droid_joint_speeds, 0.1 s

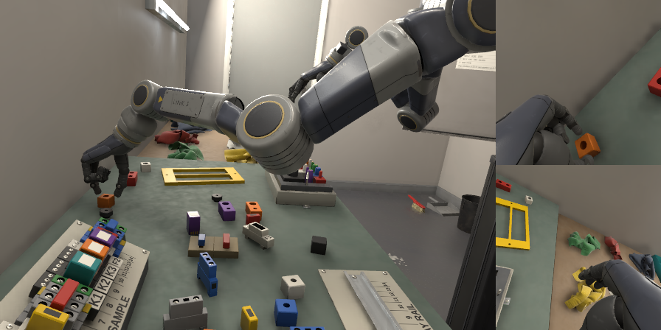R joints 93 52 -60 122 60 -95 7, 382 -371 1074, 0 0 -100, 100 0 0, 96, tips 15 -12 123, 21 106 124, 4 106 125, -13 107 122, -28 104 102. L joints 14 55 -48 46 16 -58 37, 704 180 888, 0 0 -100, -98 -20 0, 17, tips 15 -24 124, 15 -70 125, 7 -43 73, -10 -40 66, -21 -39 59. Torso joints 648. Base. Camera 183 762 1179, 31 -91 -28, -94 -34 8

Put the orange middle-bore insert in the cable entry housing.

[0.00, 0.00, 0.00, 0.00, 0.00, 0.00, 0.00, 0.00, 0.000, 0.000, 0.000, 0.000, 0.000, 0.000, 0.000, 0.000, 0.000, 0.000, 0.000, 0.000, 0.000, 0.000, 0.000, -0.04, -0.04, 0.00, -0.14, -0.02, 0.15, 0.00, 0.85, 0.002, -0.014, 0.007, 0.002, 0.014, 0.007, 0.010, 0.000, 0.005, 0.000, 0.000, 0.000, 0.000, 0.010, 0.007, 0.000, 0.000, 0.000, 0.00]
